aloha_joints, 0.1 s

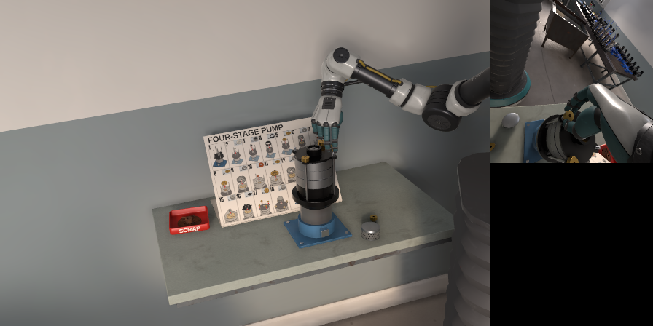R joints 30 39 89 79 -111 -69, 451 -359 296, 0 0 -100, 7 100 0, 14, tips 15 31 124, 24 59 126, 7 60 125, -10 43 56, -22 42 51. Torso joints 447. Base. Camera 247 947 880, 31 -85 -43, -95 -30 -9
[0.517, 0.688, 1.555, 1.380, -1.933, -1.211, 0.14, 0.015, 0.031, 0.124, 0.024, 0.059, 0.126, 0.007, 0.060, 0.125, -0.010, 0.043, 0.056, -0.022, 0.042, 0.051, 0.447, 0.000, 0.000, 0.000]

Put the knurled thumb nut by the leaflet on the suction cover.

[0.514, 0.688, 1.561, 1.382, -1.932, -1.207, 0.00, 0.016, 0.042, 0.121, 0.022, 0.052, 0.124, 0.006, 0.055, 0.123, -0.010, 0.042, 0.056, -0.021, 0.041, 0.051, 0.447, 0.000, 0.000, 0.000]
